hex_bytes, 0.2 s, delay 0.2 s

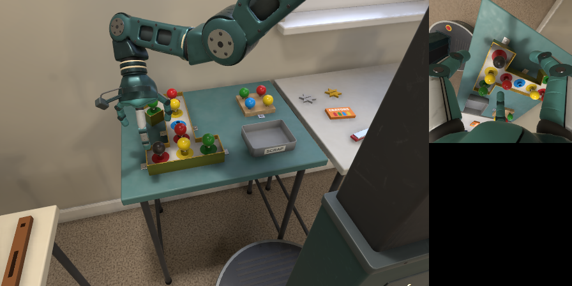R -187 477 574, 0 100 2, -18 -2 98, 116, tips 0 -68 153, 57 33 153, -57 33 153. Base. Camera 637, 0 68 73, 100 1 0

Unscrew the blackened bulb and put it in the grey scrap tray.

7DC80D8237CC7F38CA68B8008468007B07CC7FF8507CC7FF800800800
